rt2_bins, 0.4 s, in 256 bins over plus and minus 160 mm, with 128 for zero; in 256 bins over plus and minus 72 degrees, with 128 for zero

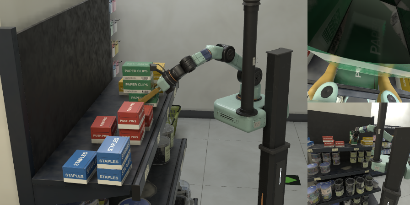R 155 510 1127, 55 55 -62, 71 -70 0, 76. Camera -1270 1475 1738, 77 -54 -35, -59 -81 -3

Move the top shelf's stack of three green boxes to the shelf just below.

0 120 112 145 128 128 132 89
